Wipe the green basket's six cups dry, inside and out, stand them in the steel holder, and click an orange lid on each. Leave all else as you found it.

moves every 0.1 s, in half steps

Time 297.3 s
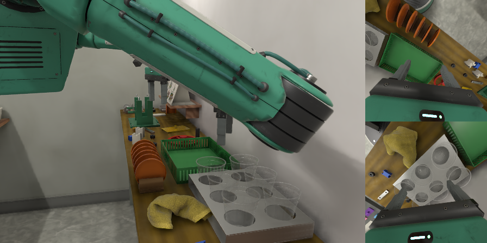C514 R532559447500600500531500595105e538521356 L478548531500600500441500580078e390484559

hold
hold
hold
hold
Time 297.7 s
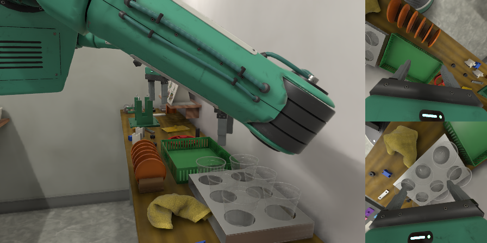C514 R532560447500600500531500595105e538521356 L478548531500600500441500580078e390484559

R504494498500494500500 L499504484500502500497
R512486499500486500503 L498514466500506500488
R520478501500476500500 L498526442500512500500
R528472502500468500500 L497536424500516500491
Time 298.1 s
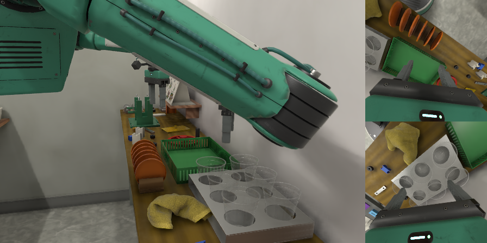C514 R534558447500600500524500597108e540518356 L478550527500600500443500582066e392486558

R530470504500464500500 L496542414500518500500
R530470504500462498500 L495544410500518500491
R530470504500462498500 L495544410500518500500
R530470504500464500500 L495544410500518500490e551534486
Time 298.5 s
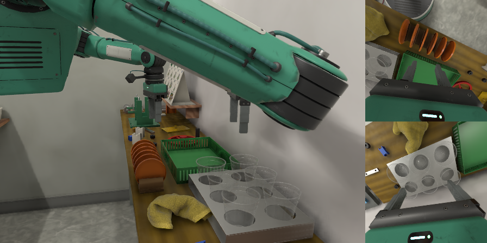C514 R541551449500600500492500600108e543512358 L477561506500600500457500590048e401493556

R522478502500474500500 L495544410500518500500e557534482
R514486501500482500500 L496544412500520500491
R506490500 L496542414500518498500
L494540418500516498497
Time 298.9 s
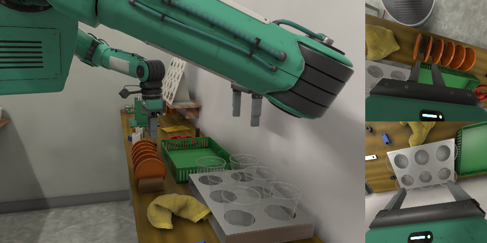C514 R545547449500600500478500597108e545508359 L476572487500600500470500595029e412502552

L495530436500512500500
L497518460500508500500
R498500498 L499508482
L498502494500502500500
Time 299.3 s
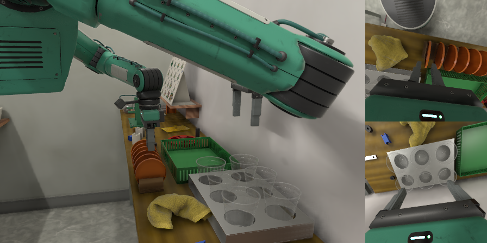C514 R545547449500600500478500597108e544508359 L476577477500600500476500597026e418508548

hold
hold
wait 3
L498498500
hold
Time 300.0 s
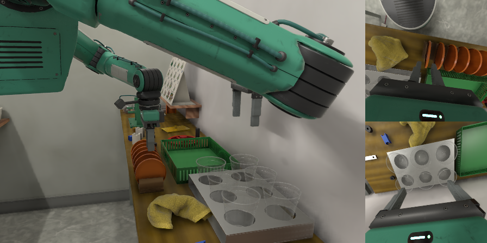C514 R545547449500600500478500598108e544509359 L476577477500600500477500597026e418507548

hold
hold
L498510502
L498524504500500500497
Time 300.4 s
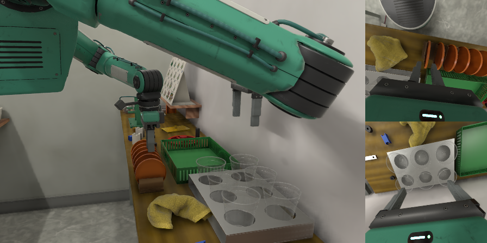C514 R545547449500600500478500598108e544509359 L476578477500600500477500597026e418508548

L496540504
L498550504500500500497e498514494
L498546502500500500497
L498538500500500500497
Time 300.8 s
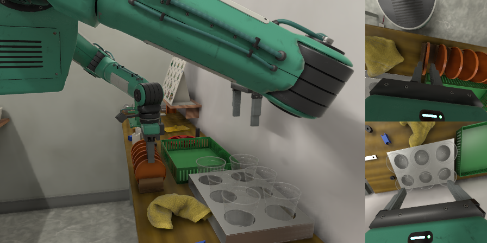C514 R545547449500600500478500598108e544508359 L476587479500600500477500597020e417511547

L498526498500500498497
L500514500
hold
hold
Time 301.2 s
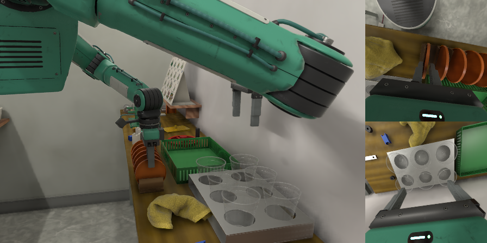C514 R545547449500600500478500598108e544508359 L476592479500600500477500597017e416513546

L498498498500500500497
hold
L498498498500500500497
hold
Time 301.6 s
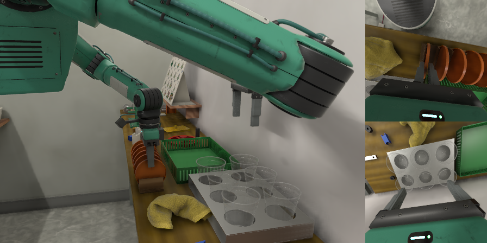C514 R545547449500600500478500598108e544508359 L476592479500600500477500597011e416513546

L500498498500500500497
hold
L498498498502500500497
hold
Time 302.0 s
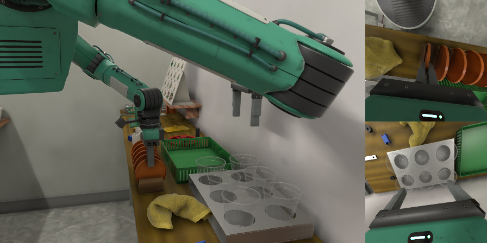C514 R545547449500600500478500598108e544508359 L476592479500600500477500597006e416513546

L498500500500500500500
L500500500500500500507
hold
L498498498500500500500
L498498498
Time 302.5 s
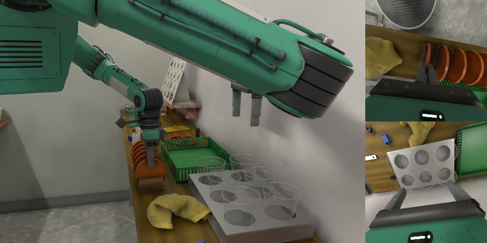C514 R545547449500600500478500598108e544508359 L476592479500600500477500597006e416513546

hold
L500496498
L498484498
L498466498
L500440498
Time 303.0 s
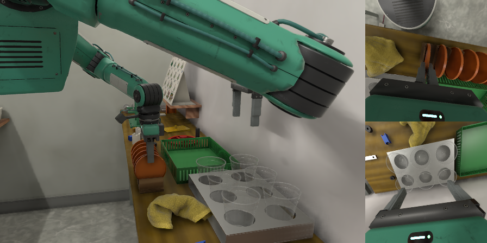C514 R545547449500600500478500598108e544508359 L476586479500600500477500597006e416512546

L500424500e509466513
L498436498e509468513
L498456498
L498478498
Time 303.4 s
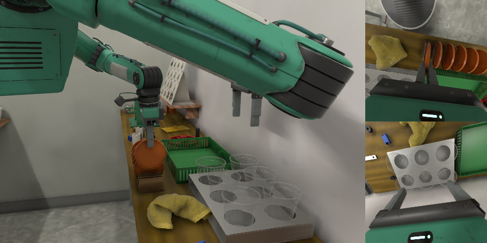C514 R545547449500600500478500598108e545509359 L476574479500600500477500597006e417505549

hold
hold
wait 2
L504496498502506498500
L510496495506512494500
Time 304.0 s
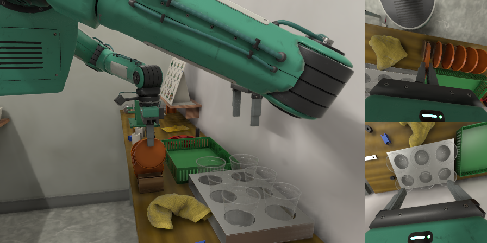C514 R545547449500600500478500598108e545509359 L476574479501600500479500598006e418505549

L515494491509518487500
L519494489513526485500
L523492488513530483500
L525492488513530481500
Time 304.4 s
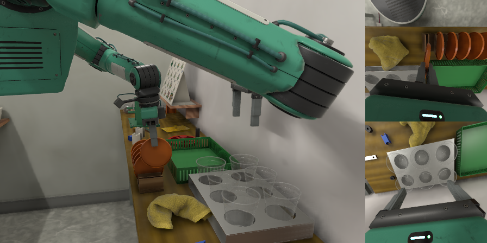C514 R545547449500600500478500598108e545509359 L480573477512599507496493600006e422505548

L525492488513530481500
L523492488513530483500
L523490488513532483500
L525490488515532481500
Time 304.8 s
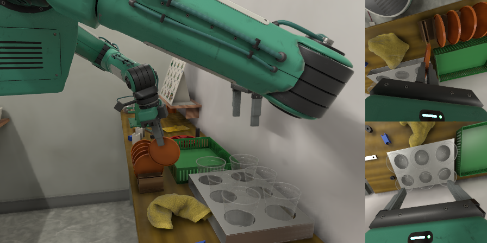C514 R545547449500600500478500598108e545509359 L486572475526596512515484598006e425504547

L525492486515530481500e520490497
L523492484513530483500
L523490486513530483500
L525490486513530481500
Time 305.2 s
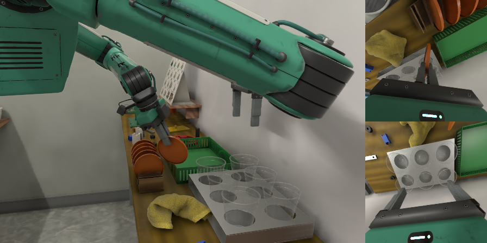C514 R545547449500600500478500598108e545509359 L492570472543589513537469588006e429503546

L523490484513530481500
L523490484513530483500
L523490484513530483500
L523490484513530483500
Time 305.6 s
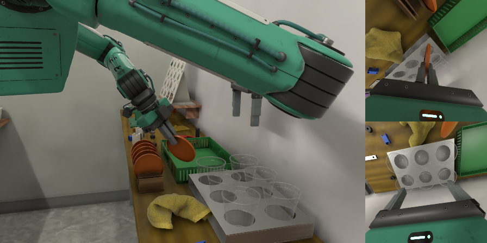C514 R545547449500600500478500598108e545509359 L498568469558581510551455574006e430502546

L523490484513530483500e508486501
L523490484513530481500e508484501
L525490484515530481500
L527490482517528481500
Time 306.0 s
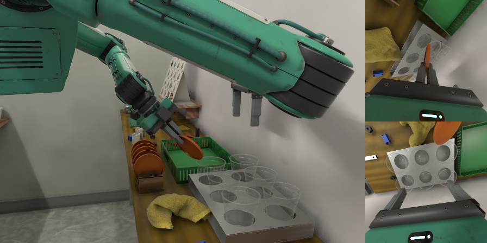C514 R545547449500600500478500598108e544509359 L503567466568573504558443558006e432499546

L531490480517524479500
L534490477518522477500
L538490475520516472500
L542490475522512472500e534520473
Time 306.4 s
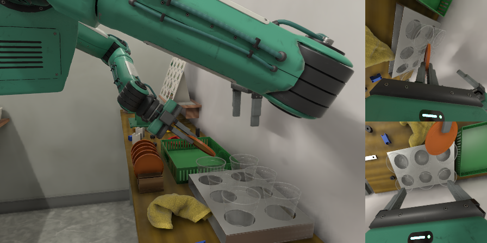C514 R545547449500600500478500598108e544509359 L512565461582558500554424536006e436502543

L544490475522506470500e542524465
L548490474522500470500
L548490472522496470500
L546490475520492468500
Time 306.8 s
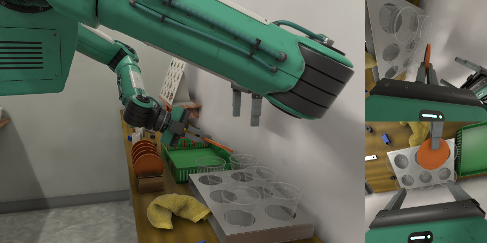C514 R545547449500600500478500598108e545509359 L523563456592538506536409520006e445508534

L546492475520490468500
L546492475520490468500e542532441
L544490475520490470500e542526441
L540492477518490473500e536526441
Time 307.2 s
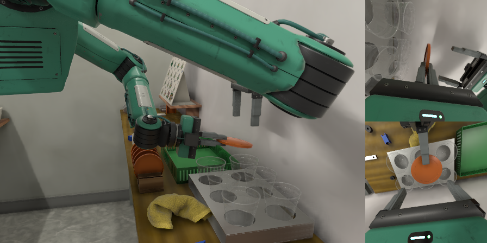C514 R545547449500600500478500598108e544509359 L534561450598513518512401507006e454516521

L531494482515492479500
L519494489509496485500
L508496495503498492500
hold
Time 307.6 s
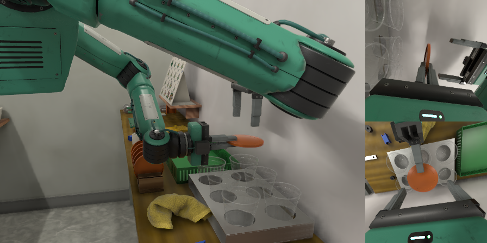C514 R545547449500600500478500598108e544508359 L539560447598500522500400500006e458520513

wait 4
L496498500
hold
hold
hold
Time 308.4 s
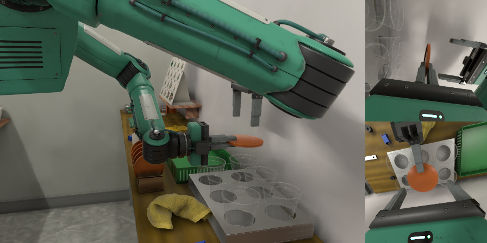C514 R545547449500600500478500598108e544509359 L539560447598500522500400500006e458520514

R498508496
R497522492
R497540488 L498498500
R499554486
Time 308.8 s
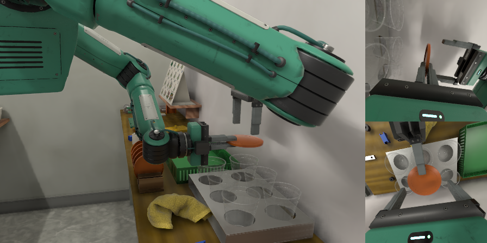C514 R545553448500600500478500598108e544511357 L539561447598500522500400500006e458520514

R497552490
R498540496
R498528498
R498514500
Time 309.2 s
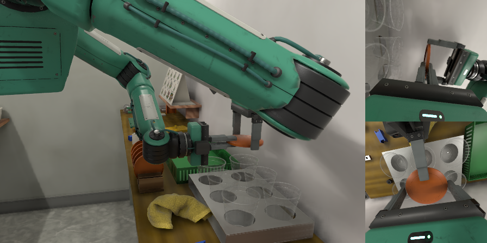C514 R545563446500600500478500598108e542515355 L539560447598500522500400500006e458520514

R498504500
hold
R496498498500500500460
R496498498500500500460
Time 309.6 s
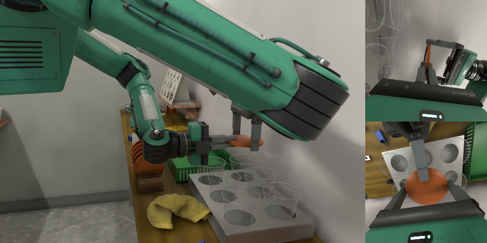C514 R545563446500600500478500598106e541515355 L539560447598500522500400500006e458520514

R498498500500500500460
R498498500500500500490
R498498500500500498490
R498498498500500498490
Re504494500
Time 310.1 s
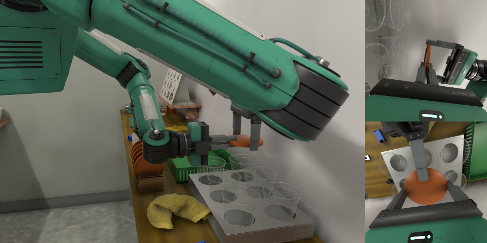C514 R545563446500600500478500598101e541515355 L539560447598500522500400500006e458520514

hold
hold
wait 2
L498498502500498500520
hold
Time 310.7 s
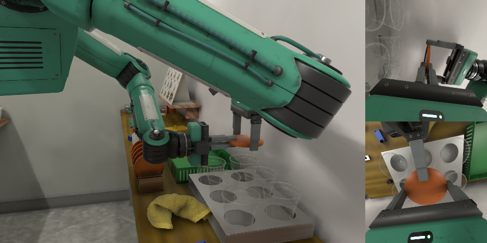C514 R545563446500600500478500598101e542515354 L539561447598500522500400500012e458520514

hold
hold
L488498497
L471498494
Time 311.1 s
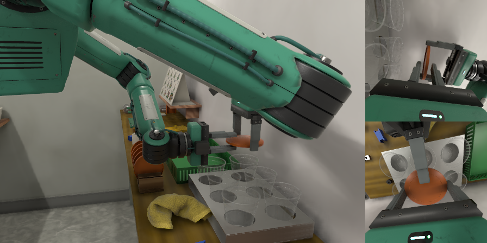C514 R545563446500600500478500598101e542515354 L538560447597500523500400500026e458520514

L452500495496498502500e487506509
L432500503490492507500e477514514
R502500496500496500500 L431500513483486511500e469520516
R509504487500492500500 L448504526477482514500e467520516
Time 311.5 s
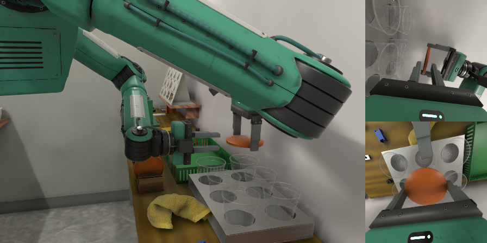C514 R545563446500600500477500597101e542515354 L525561448596507528505400508026e453523516

R522510470500486500500 L462506531475478514500e469516516
R535518451500478500500 L466506535475478514500
R544522441500472500500 L464506533475478516500
R548524438500468500500 L464504531475478516500
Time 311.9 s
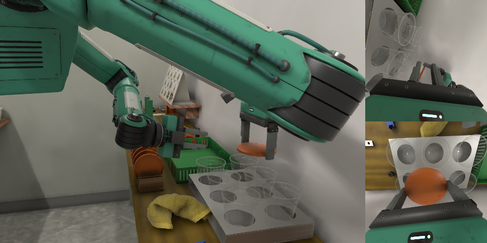C514 R553567436500600500462500592101e542513345 L517563455588525540514405528026e445527520

R548524438500468498500 L462504531477480514500
R548522438500470498500 L462506533475480514500e469508516
R538518449500476500500 L464506533475478516500
R526512466500482500500 L464508531475478516500
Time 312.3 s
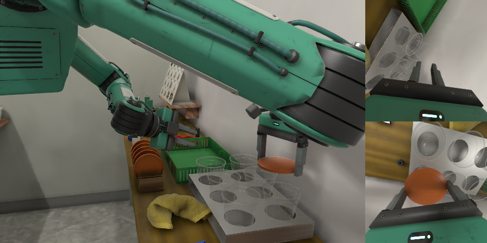C514 R563572424500600500442499581101e542511334 L510564462577543547518414548026e438530523

R513504481500490498500 L464508529475480516500
L464508529475480516500
R498498500 L464508529475478514500
L466508527477478514500
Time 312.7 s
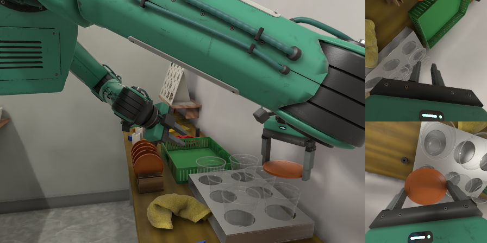C514 R565573421500600500438500579101e542511332 L502566469563561548518428567026e429533526

L466510525475480516500e471502514
L466512525475480516500
L466510523475480516500
L466510523475478516500
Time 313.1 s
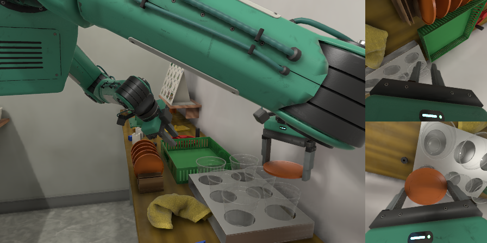C514 R565573421500600500438500579101e542511332 L495569474547576544514444582026e422534529

L468512522475478516500
L467512520475480516500
L467512518475480514500
L467510520477480514500
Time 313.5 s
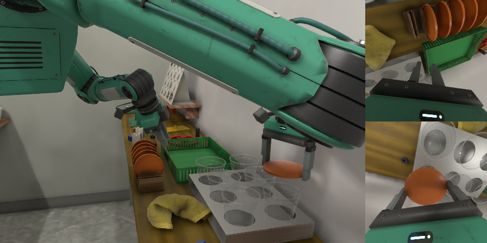C514 R565573421500600500438500579101e542511332 L488572479531589534506463593026e413535532

L467510520477478516500
L467510518475478516500
L467510518475480516500e465490515
L467510518475480516500e465488517
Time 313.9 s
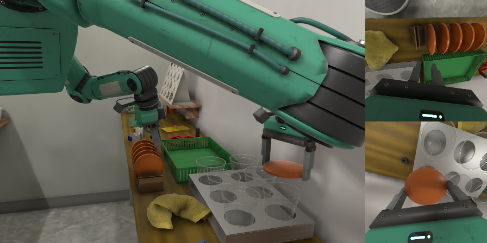C514 R565573421500600500439500579101e542511332 L481574483515597520494481598026e405534534

L469510518475480516500
L469510518475480516500
L473506514479482512500
L481504509487488509500
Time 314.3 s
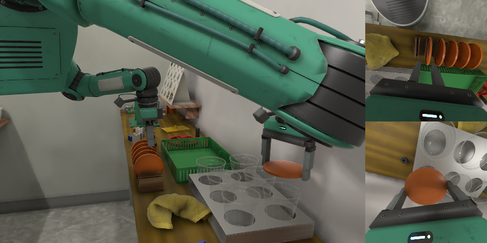C514 R565573421500600500438500579101e542511332 L475576487503600503480497598026e397532537

L488502505492494505500
hold
L498498500500498500500
hold
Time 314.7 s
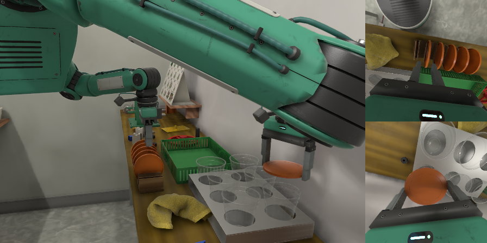C514 R565573421500600500439500579101e542511332 L473576488500600500477500597026e395532537

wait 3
R498498500
hold
hold
R496514500 L496512502
R496534500 L496526504500500500497
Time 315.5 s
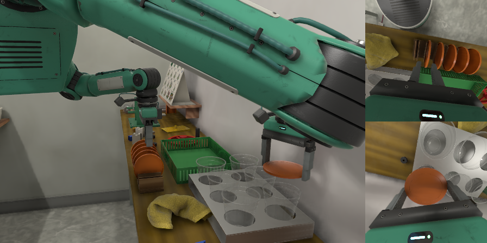C514 R565574422500600500439500579101e542511332 L473577488500600500477500597026e395532537

R496554502 L494540506
R496564502e493522515 L495550508500500500497
R496550500 L496548504
R498528498500500500500 L500538498500500500497
